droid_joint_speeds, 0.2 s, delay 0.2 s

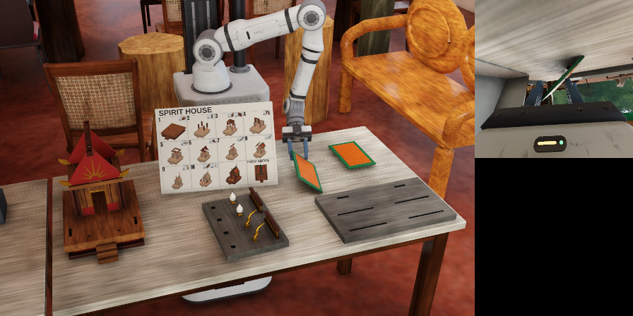R joints -67 65 129 -108 63 18, 375 260 52, 84 -19 -51, 24 97 4, 44. Torso joints 608. Base. Camera 1997 -363 1105, -83 20 -52, 24 97 -2

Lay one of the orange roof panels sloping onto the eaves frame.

[-0.03, -0.11, -0.02, 0.09, -0.04, -0.12, 0.86, 0.000, 0.000, 0.000, 0.00]
